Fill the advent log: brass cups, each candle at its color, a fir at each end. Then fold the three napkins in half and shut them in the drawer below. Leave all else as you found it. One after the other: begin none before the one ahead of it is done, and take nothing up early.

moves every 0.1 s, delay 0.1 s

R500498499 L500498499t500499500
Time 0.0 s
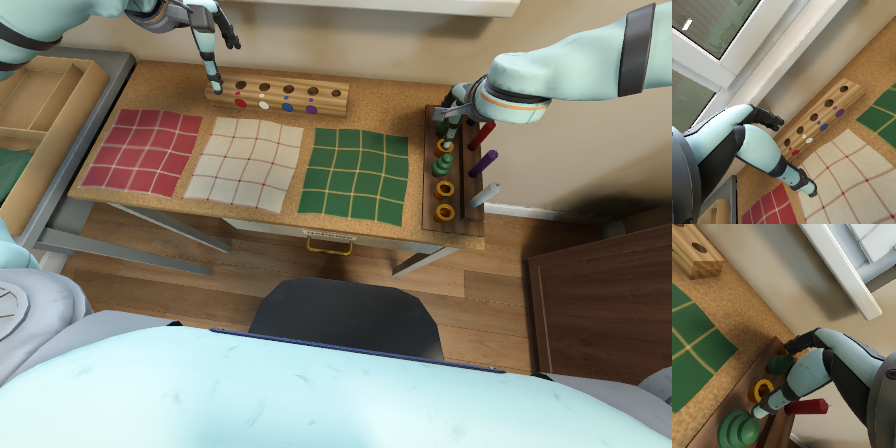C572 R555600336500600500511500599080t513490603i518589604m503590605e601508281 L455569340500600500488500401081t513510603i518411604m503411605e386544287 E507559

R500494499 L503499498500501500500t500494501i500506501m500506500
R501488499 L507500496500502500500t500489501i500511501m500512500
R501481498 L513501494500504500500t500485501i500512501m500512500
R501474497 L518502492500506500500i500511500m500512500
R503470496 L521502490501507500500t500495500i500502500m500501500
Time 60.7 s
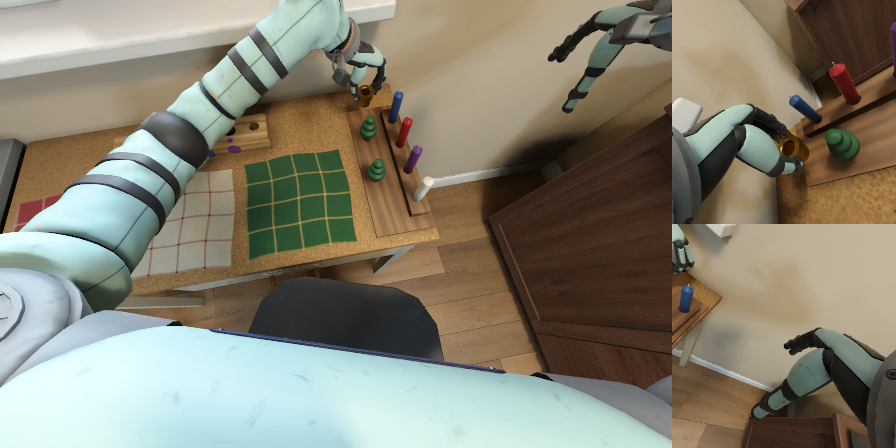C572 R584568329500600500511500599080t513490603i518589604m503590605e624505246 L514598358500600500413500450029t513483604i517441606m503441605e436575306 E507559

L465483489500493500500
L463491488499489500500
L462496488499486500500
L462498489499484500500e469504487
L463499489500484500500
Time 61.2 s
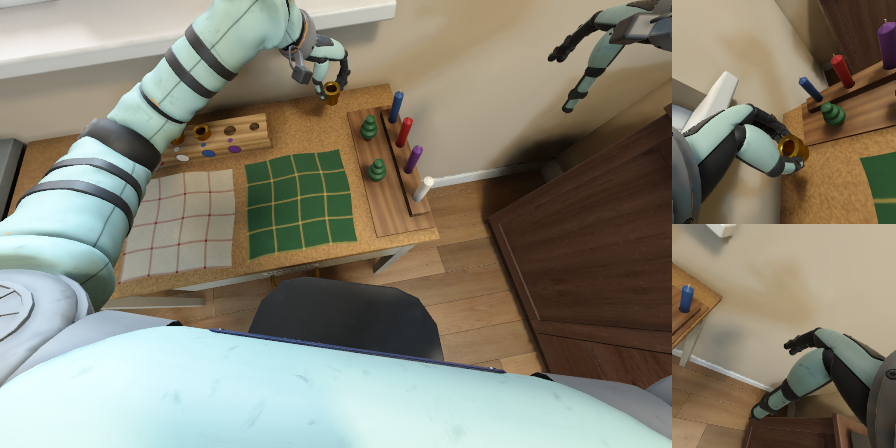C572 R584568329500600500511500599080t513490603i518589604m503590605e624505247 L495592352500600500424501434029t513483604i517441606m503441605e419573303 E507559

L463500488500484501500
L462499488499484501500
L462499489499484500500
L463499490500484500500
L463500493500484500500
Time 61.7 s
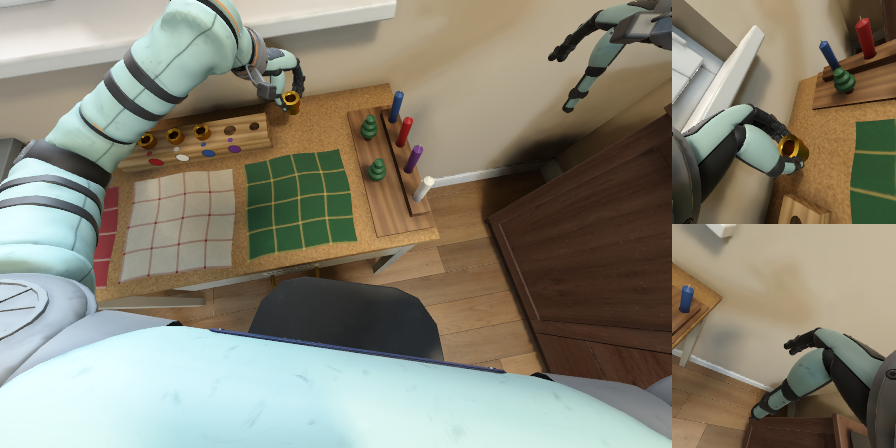C572 R584568329500600500511500599080t513490603i518589604m503590605e624505247 L474592346500600500448501415029t513483604i517441606m503441605e401572294 E507559

L464501495499484500500e479497483
L464502497499484501500e482497483
L464502498500485501500
L464501497500485500500
L464503497500485500500
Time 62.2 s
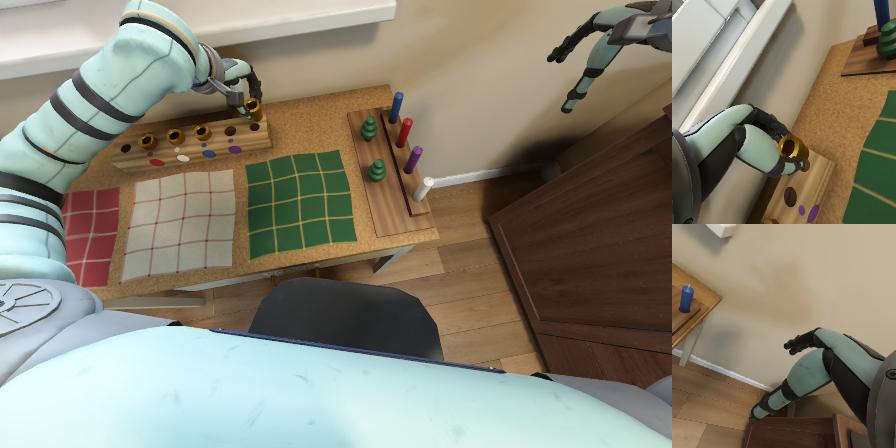C572 R584568329500600500511500599080t513490603i518589604m503590605e624505247 L454594344500600500476500403029t513483604i517441606m503441605e389570283 E507559

L465506499500486501500
L468509501500489501500
L476513502500494500500
L484515503500497500500
L491512502
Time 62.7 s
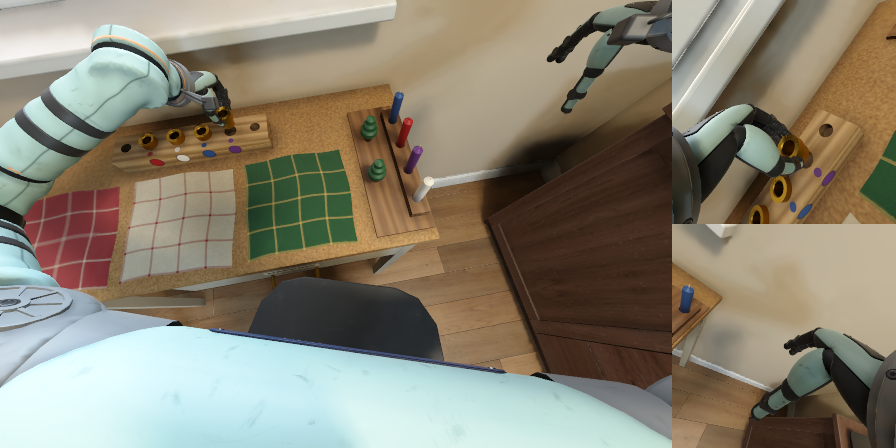C572 R584568329500600500511500599080t513490603i518589604m503590605e624505247 L438600345501600500496500400029t513483604i517441606m503441605e381567273 E507559

L496508500
hold
L500499499
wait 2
Lt501480495i500513496
hold
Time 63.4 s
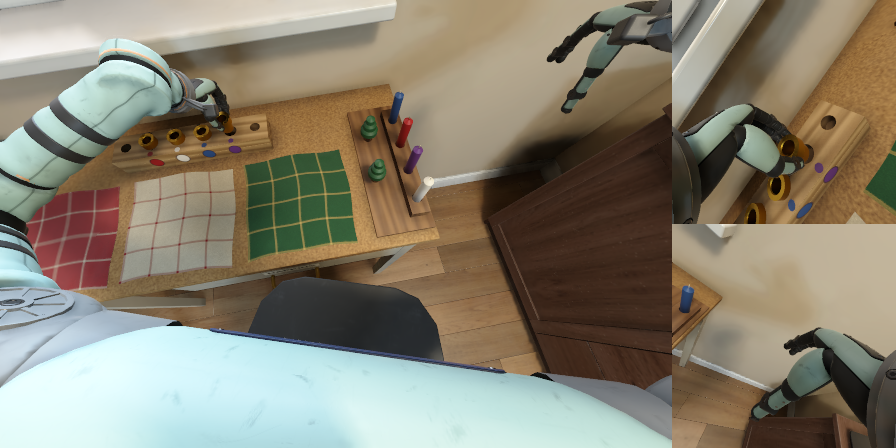C572 R584568329500600500511500599080t513490603i518589604m503590605e624505247 L436603345500600500496500400029t513483604i517441606m503441605e380569271 E507559

L501498499
L502498499
hold
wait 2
L500499499
L500501499
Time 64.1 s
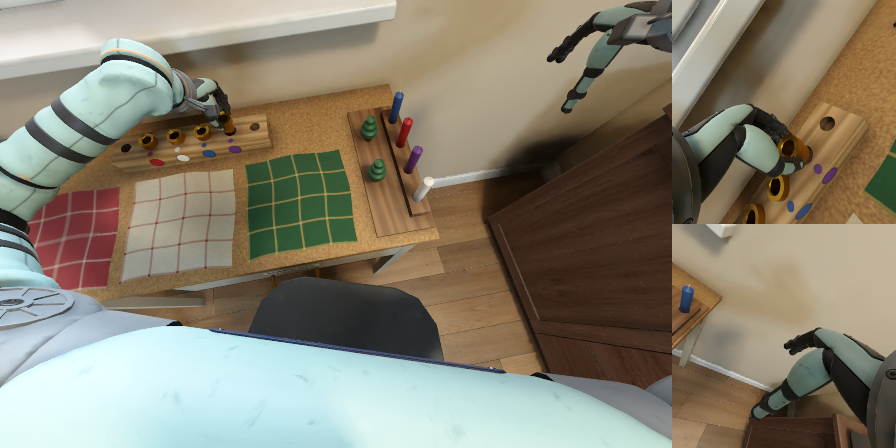C572 R584568329500600500511500599080t513490603i518589604m503590605e624505247 L436603345500600500496500400029t512483604i518442605m503441605e381569272 E507559

L500503499
L500503499
L500503499
L500504499
L499504499
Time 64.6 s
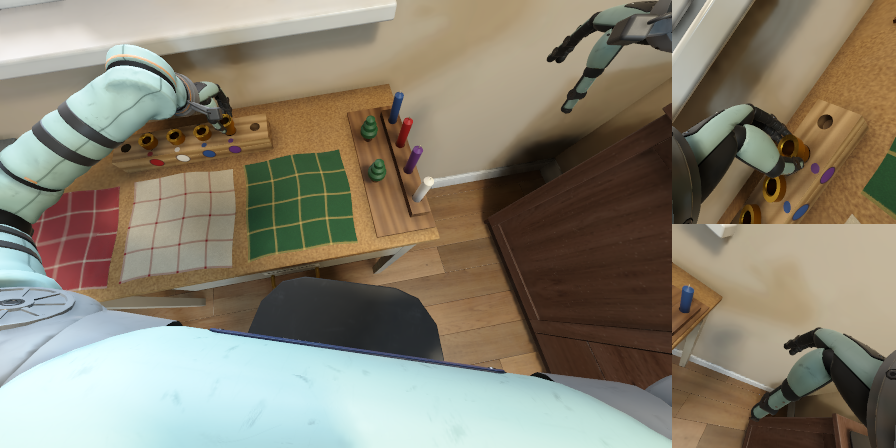C572 R584568329500600500511500599080t513490603i518589604m503590605e624505247 L436605345500600500496500400029t512483604i518442605m503441605e381570271 E507559

L499504499
L500504499
L501503499
L500503499
L500504499
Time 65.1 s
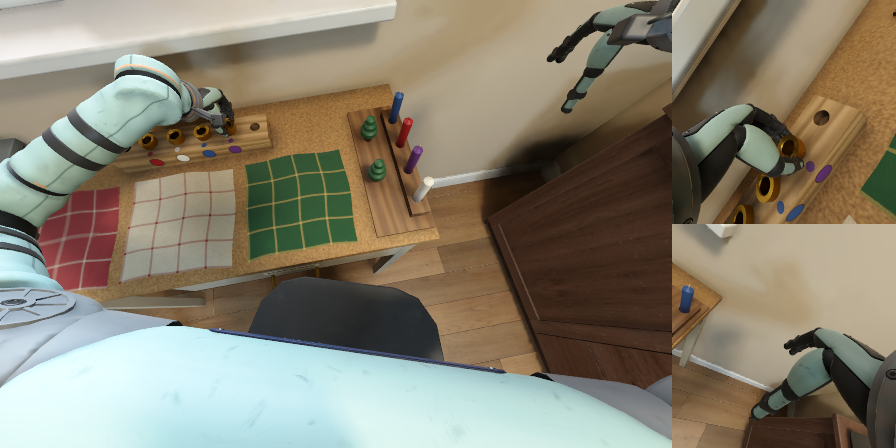C572 R584568329500600500511500599080t513490603i518589604m503590605e624505247 L436608345500600500496500400029t512483604i518442605m503441605e381572270 E507559

L500503499
L500502499
hold
hold
hold
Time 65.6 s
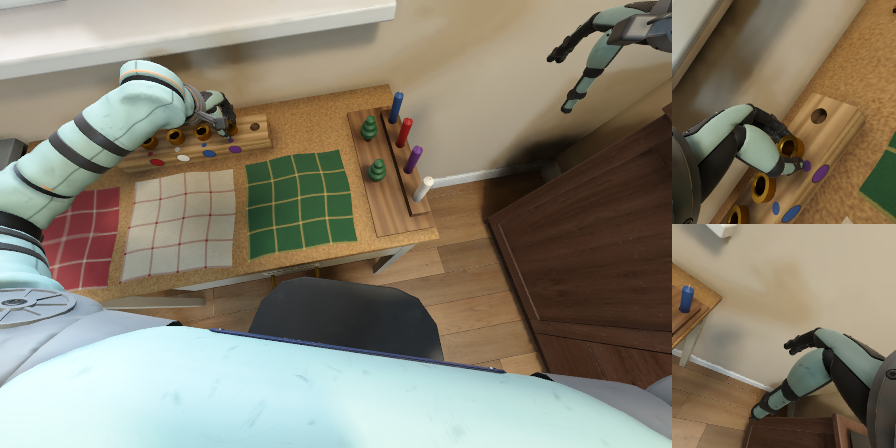C571 R584568329500600500511500599080t513490603i518589604m503590605e624505247 L436610346500600500496500400029t512483604i518442605m503441605e381573270 E507559

L500499499
hold
hold
Lt503480495
L500498499
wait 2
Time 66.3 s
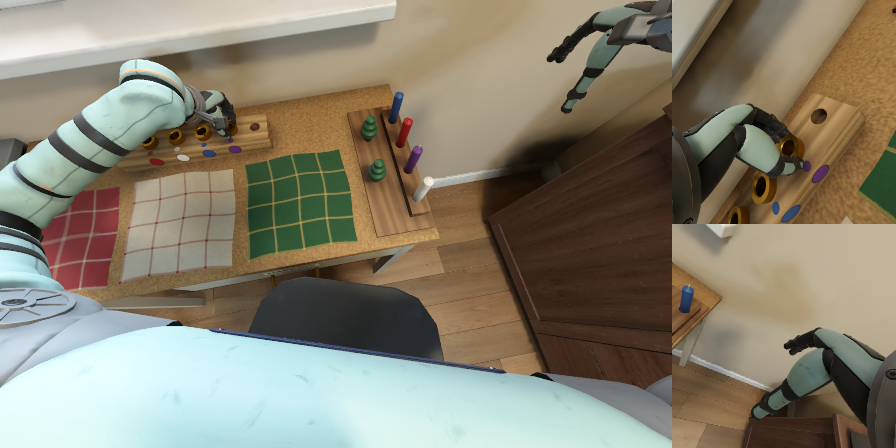C572 R584568329500600500511500599080t513490603i518589604m503590605e624505247 L436610345500600500496500400029t513483604i518442605m503441605e382573270 E507559

hold
Lt502486497i499509498m500504499
Lt500496500i500503500m500501500
Lt500501500i500499500m500499500
Lt500501500i500499500m500499500
L500499499t500501500i500498500m500498500
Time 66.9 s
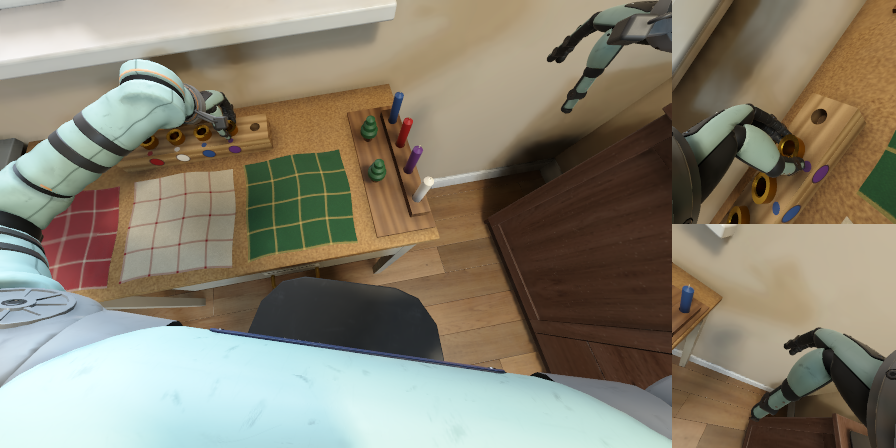C572 R584568329500600500511500599080t513490603i518589604m503590605e624505247 L436610345500600500496500400031t513484605i518441606m503441605e381573270 E507559

Lt500502500i500498500m500497500
Lt500506500i500493500m500493500
Lt500507500i500489500m500492500
Lt500504500
Li500493499
Li500499500m500498500
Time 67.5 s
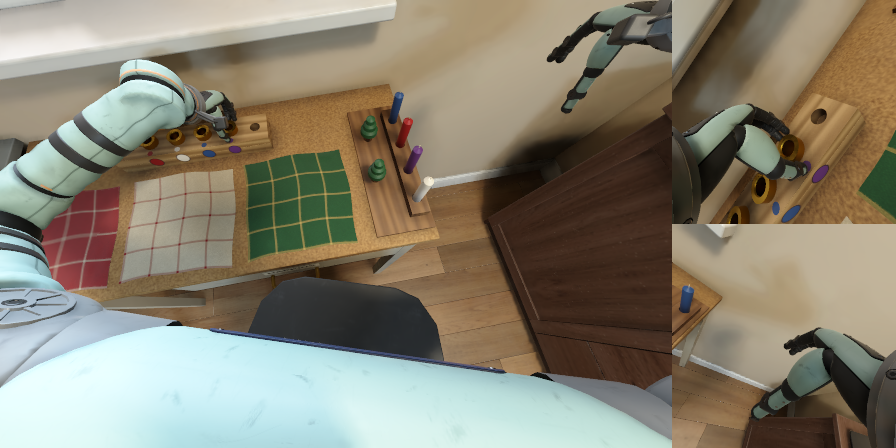C572 R584568329500600500511500599080t513490603i518589604m503590605e624505247 L436610345500600500496500400047t513491605i518430606m503432605e382573270 E507559

Li500502500
hold
L499499499
L499500499
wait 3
L500492499
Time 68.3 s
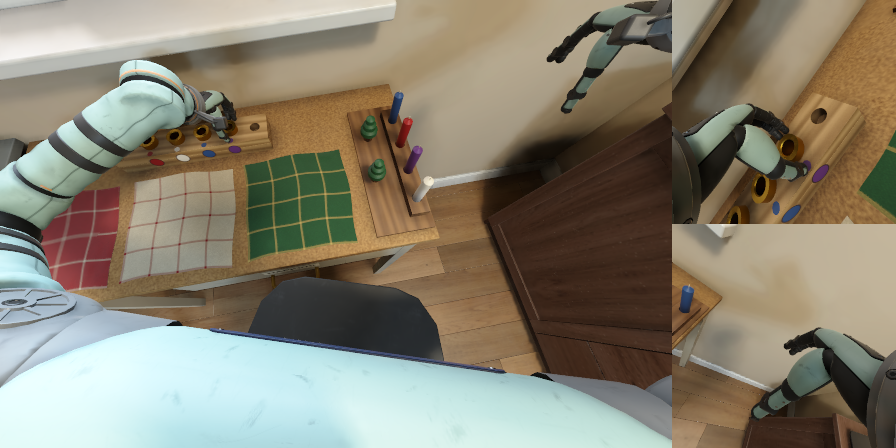C571 R584568329500600500511500599080t513490603i518589604m503590605e624505247 L436610346500600500496500400048t513491605i518431605m503431605e381573270 E507559

L501483499
L505475498
L512470496
L522470493500501500500
L531473492500502500500
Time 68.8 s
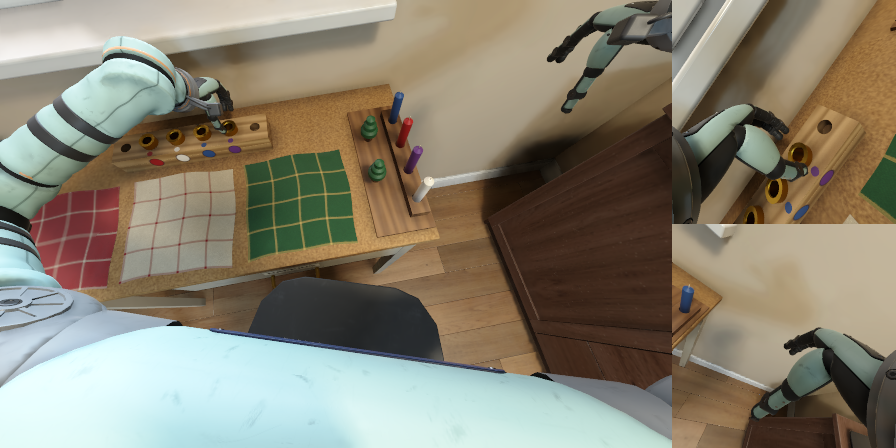C572 R584568329500600500511500599080t513490603i518589604m503590605e624505247 L439601345500600500496500400048t513491605i518431606m503430605e381568273 E507559

L537479493500505500500
L541486494500509500500
L543490495500513500500
L543492495500514499500
L544492495500514499500
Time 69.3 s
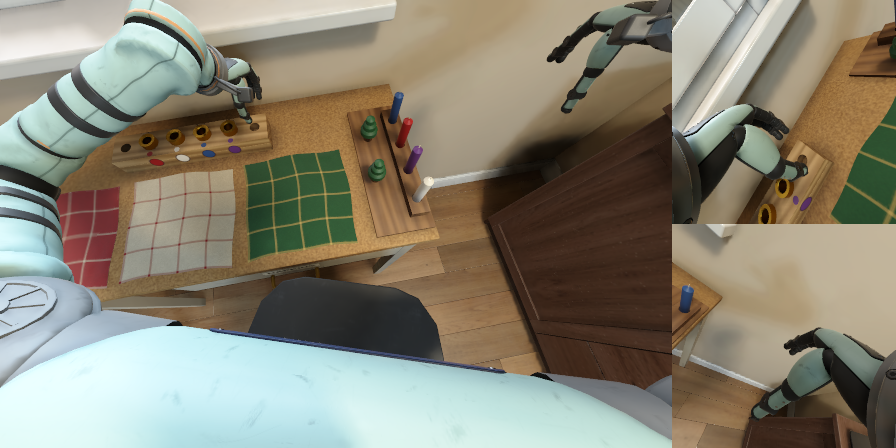C572 R584568329500600500512500599080t513490603i518589604m503590605e624505247 L459591342499600500483500401048t513491605i518431606m503430605e391567287 E507559

L544492495500513500500e531508522
L544492496500513500500
L544492496500513499500
L543493496500513499500
L543494495500512499500
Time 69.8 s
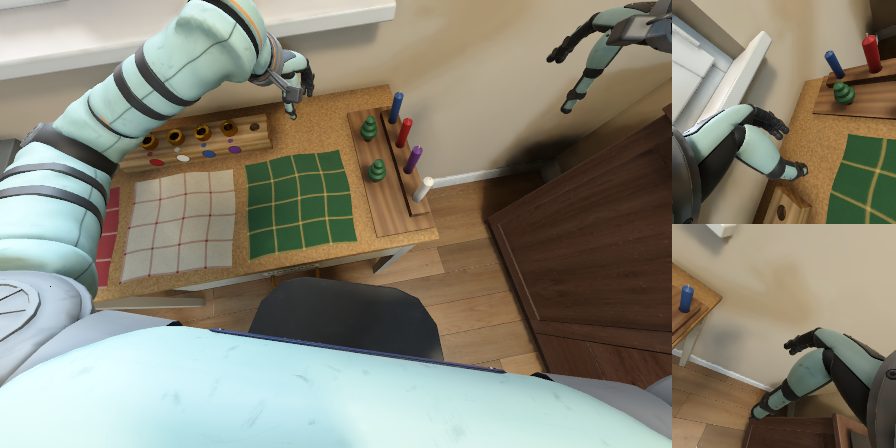C572 R584568329500600500512500599080t513490603i518589604m503590605e624505247 L484588340500600500458500409048t513491605i518431606m503430605e407569299 E507559

L543495495500510499500
L543496496500508500500e538504512
L544497497500508500500
L544497496500508499500
L543497496501507499500
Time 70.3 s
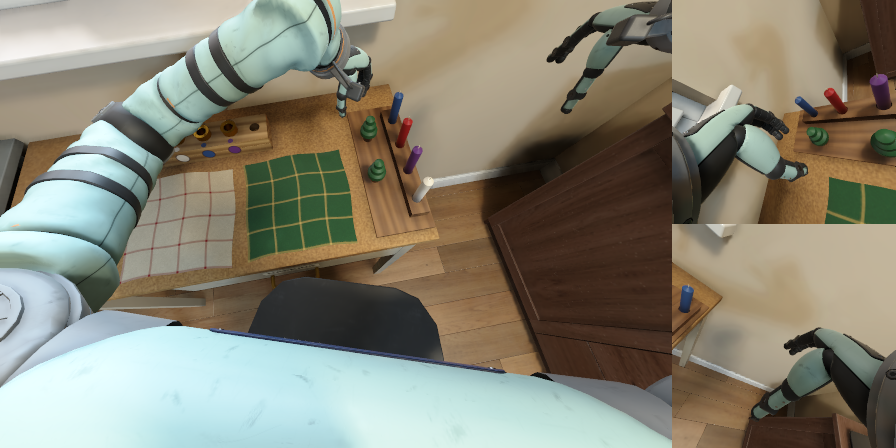C572 R584568329500600500512500599080t513490603i518589604m503590605e624505247 L509586339499600499442499419048t513491605i518431606m503430605e428570307 E507559

L542498496501507499500
L540502497500506499500
L535508498500505499500
L523515500
L511519501501501499500
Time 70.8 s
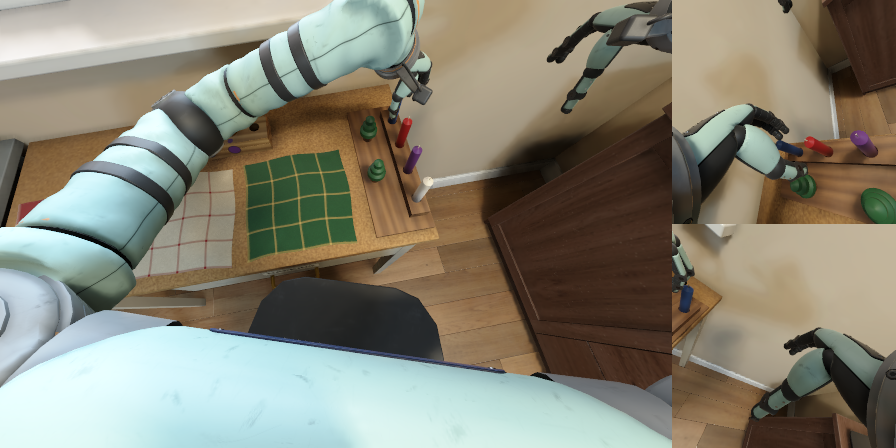C572 R584568329500600500512500599080t513490603i518589604m503590605e624505247 L532588337499600499432499427048t513491605i518431606m503430605e447569309 E507559

L503515500
L500509499
L499504499
hold
hold
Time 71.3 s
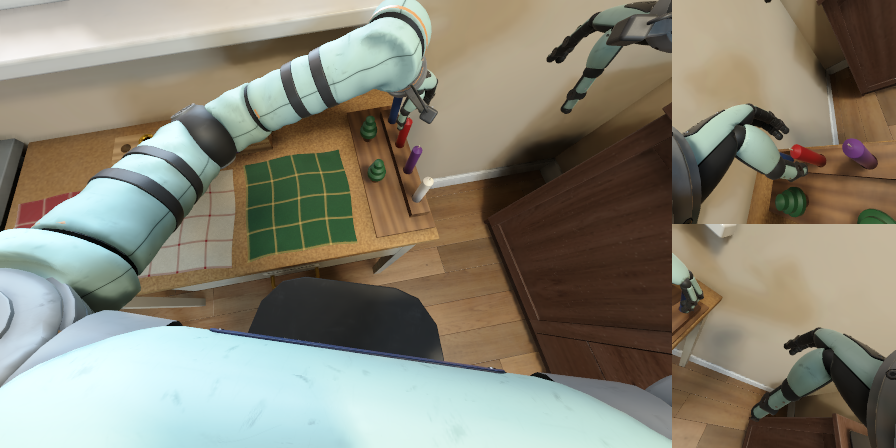C572 R584568329500600500511500599080t513490603i518589604m503590605e624505247 L536595338500600500431500427048t513491605i518431606m503430605e450573307 E507559

hold
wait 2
L498498499
L497498500
hold
hold
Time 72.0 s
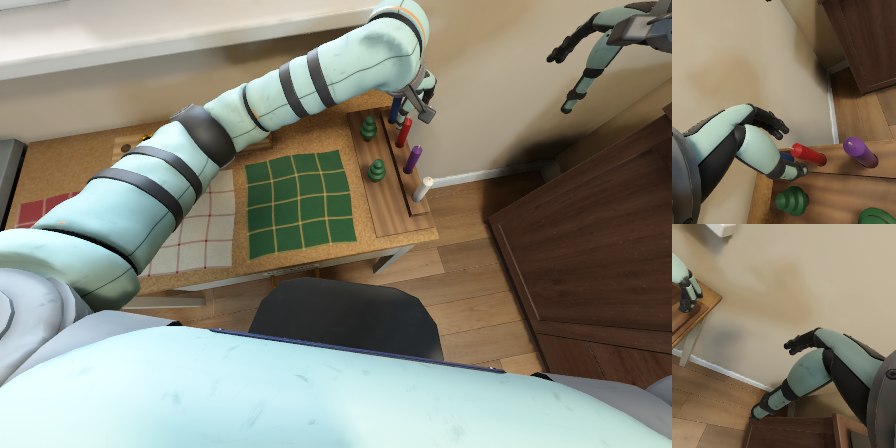C572 R584568329500600500511500599080t513490603i518589604m503590605e624505247 L535595338500600500431500427048t513491605i518431606m503430605e449573307 E507559

hold
L499503498t500496500i500505500m500505500
L499509498
L499512499t500495500i500505500m500505500
L499514499t499500500i500501500m500501500
L499515499t500494499i500504499m500502499
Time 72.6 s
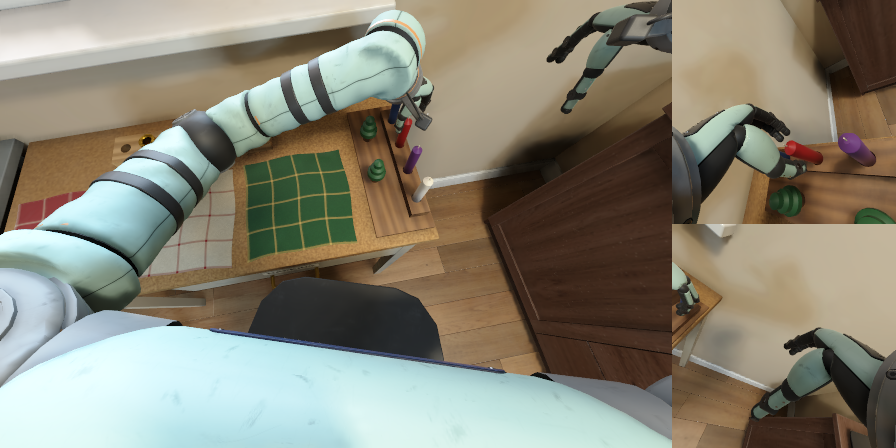C572 R584568329500600500511500599080t513490603i518589604m503590605e624505247 L535599338500600500431500427040t513488605i518435606m503435605e449575306 E507559

L499515499t500499500i500501500m500501500
L499510499t500496500i500503500m500502500
L499505498t500491499i500506500m500504500
Lt499500500i500499500m500501500
L499499499t500502500i500498500m500499500
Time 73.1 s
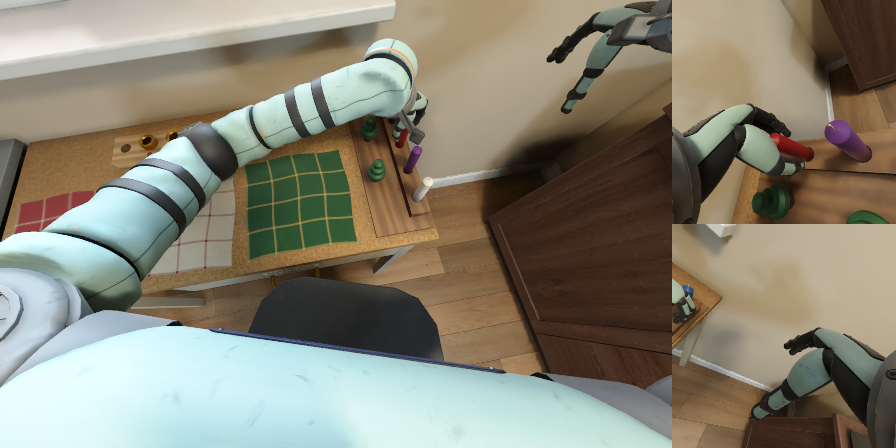C572 R584568329500600500511500599080t513490603i518589604m503590605e624505247 L535606338500600500431500427032t513483604i518439605m503437605e448578304 E507559

hold
hold
Lt500497500i500503500m500503500
Lt500495500i500505500m500505500
Li500505500
Lt500496500i500505500m500505500
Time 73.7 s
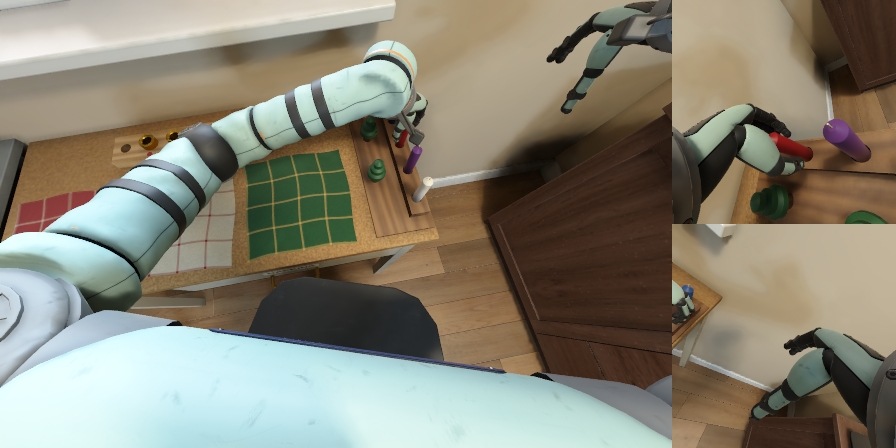C572 R584568329500600500511500599080t513490603i518589604m503590605e624505247 L535606338500600500431500427030t513482604i518439605m503439605e448579304 E507559

Lt500496500i500505500m500505500
Lt500496500i500505500m500505500
Lt500496500i500505500m500505500
Lt500496500i500505500m500505500
Lt500501500i500502500m500505500
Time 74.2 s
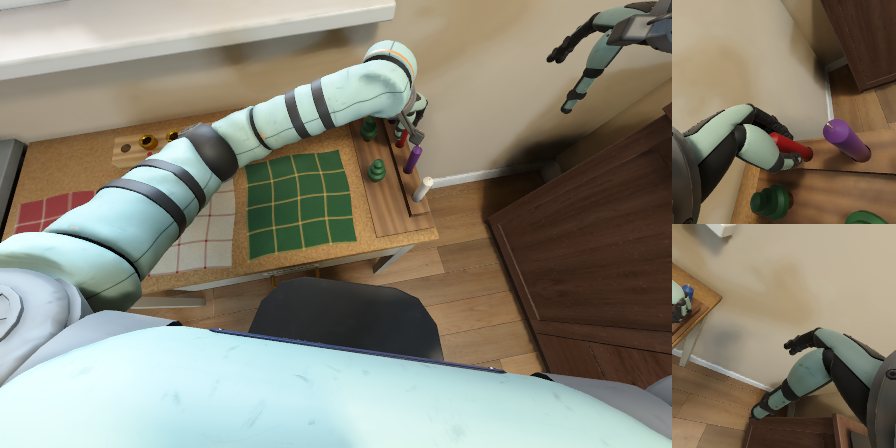C572 R584568329500600500511500599080t513490603i518589604m503590605e624505247 L535606338500600500431500427018t513476605i518446606m503446605e448579304 E507559

Li500500499m500505500
Lm500505500
Lt500494499i500504499m500500499
Lt501488498i500507499m500501499
Lm500500499
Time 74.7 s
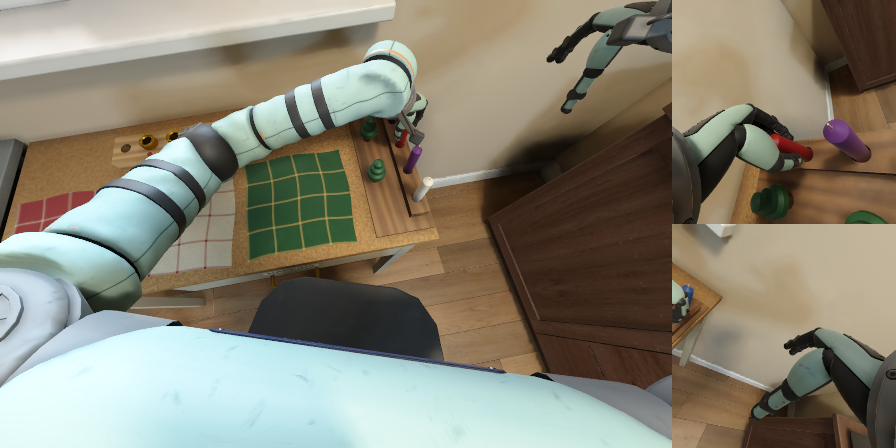C572 R584568329500600500511500599080t513490603i518589604m503590605e624505247 L535606338500600500431500427016t513478605i518448605m503452606e448579304 E507559

Lt501490497i500507498m500502499
Lt501489497i499509497m500503498
Lm500504498
hold
hold
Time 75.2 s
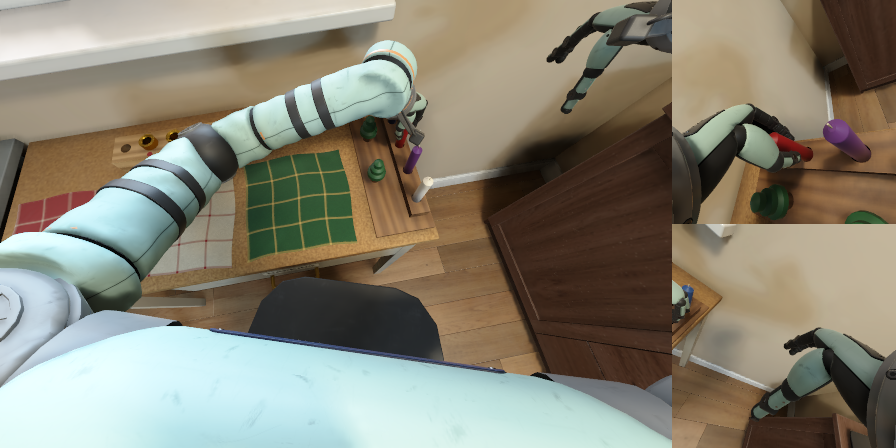C572 R584568329500600500511500599080t513490603i518589604m503590605e624505247 L535606338500600500431500427013t513475605i518449605m503451605e448579304 E507559

L499493499
L499487499
L499480499
L499474499
L498468499
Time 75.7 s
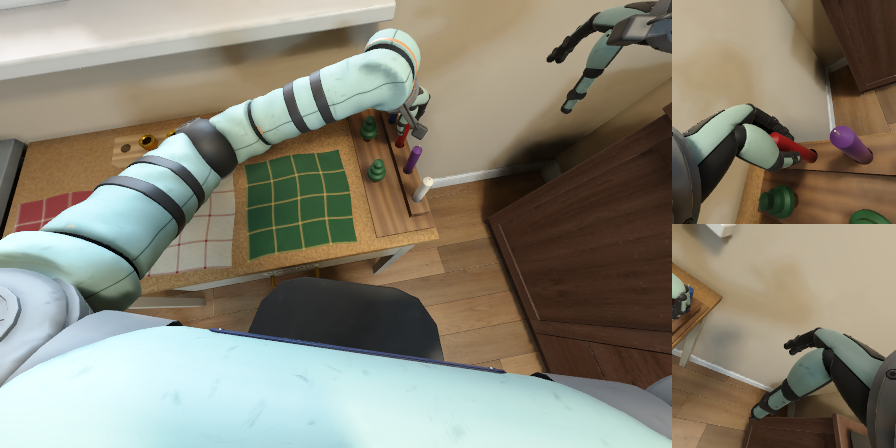C572 R584568329500600500511500599080t513490603i518589604m503590605e624505247 L535601338500600500431500427013t513475605i518449605m503451605e449576306 E507559

L494465500
L483468501
L471474501500499500500
L462484497500496500500t500488496i499510497m501503499
L457492494500494500500t501486496i499511496
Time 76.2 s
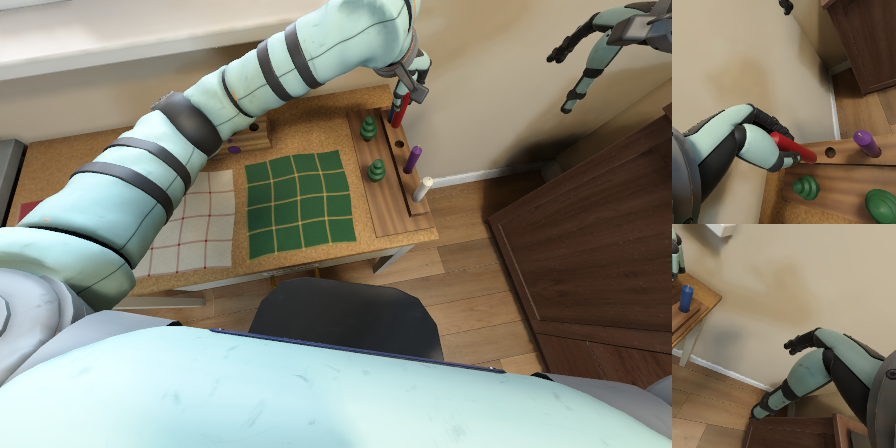C572 R584569329500600500511500599080t513490603i518589604m503590605e624505247 L528585338500600500432500427013t513475605i518449605m503451605e443568309 E507559

L456497492499493500500t501485495i499512496m501504499e464504495
L456499491499493500500t502484494e464504492
L455499491500493501500t502484495e462501491
L455499491500492501500e461499489
L455500491499492501500e462498487
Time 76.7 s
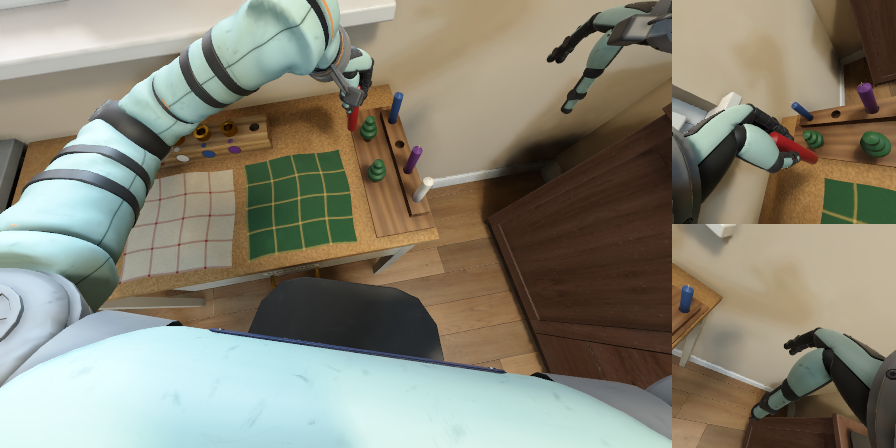C572 R584568329500600500511500599080t513490603i518589604m503590605e624505247 L505583334501600501441501419013t512475604i517449606m504450606e423569306 E507559

L455499493499492501500
L455500496499491500500
L455501500499490500500
L455501502500489501500
L455500503500489501500e469496477
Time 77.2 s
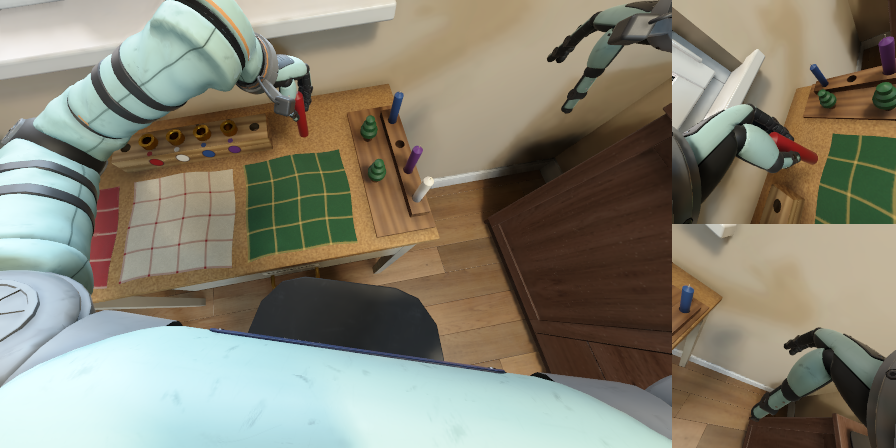C572 R584568329500600500511500599080t513490603i518589604m503590605e624505247 L480584332501600500456500410013t512475604i517449606m504450605e401566296 E507559

L456500504500489500500
L456500504500488500500
L456499503500489501500
L456500502500489501500e476491472
L456500502500490500500e479492471
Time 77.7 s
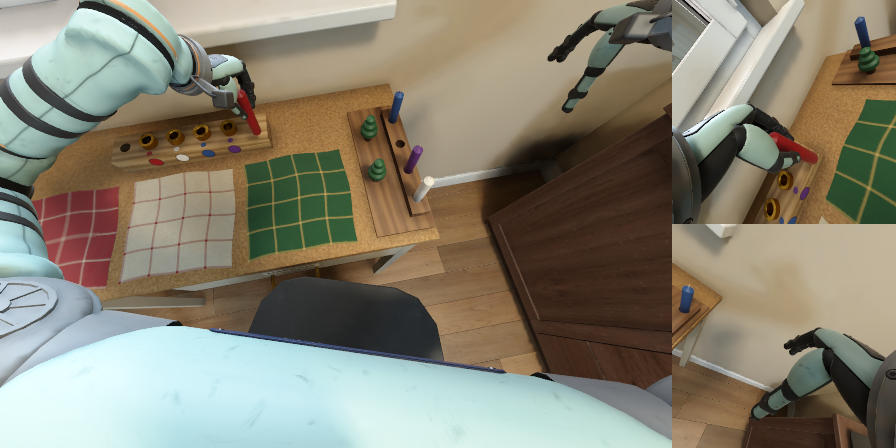C572 R584568329500600500511500599080t513490603i518589604m503590605e624505247 L456584334500600500476500403013t512475604i517449606m504450605e384562281 E507559

L456500501500491500500e480490470
L456500499500492501500e481489469
L456500498500493501500e484489469
L456500498500493501500t502485495i500513495e487491470
L455500498500493501500e490495472
